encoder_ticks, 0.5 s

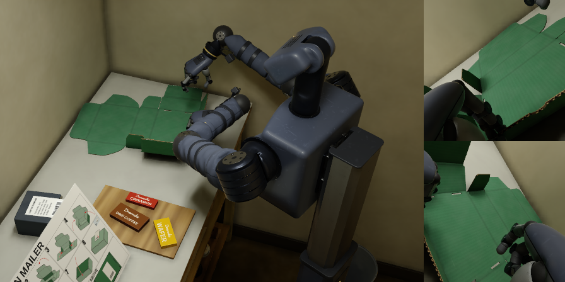R joints 47 30 -22 69 69 -86 -53, 626 -254 132, 0 0 -100, 43 90 0, 39, tips 15 10 115, 15 84 116, 6 44 75, -10 40 66, -21 39 60. L joints 61 -16 -94 66 18 -105 114, 515 -129 60, 18 11 -98, -83 -52 -21, 0, tips 15 -36 123, 22 -49 125, 6 -49 123, -9 -40 59, -21 -40 54. Torso joints 780. Base. Camera -499 1075 1486, 45 -58 -68, -76 -64 4
2587,2387,1795,2832,2830,1070,1448,39,15,10,115,15,84,116,6,44,75,-10,40,66,-21,39,60,2739,1860,974,2796,2254,855,3345,0,15,-36,123,22,-49,125,6,-49,123,-9,-40,59,-21,-40,54,780,0,0,2048

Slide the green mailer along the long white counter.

2587,2387,1795,2831,2830,1070,1448,39,15,10,115,15,84,116,6,44,74,-9,40,66,-21,39,60,2734,1974,957,2989,2230,853,3318,0,19,-64,109,19,-33,117,5,-38,117,-10,-42,57,-21,-41,52,780,0,0,2048
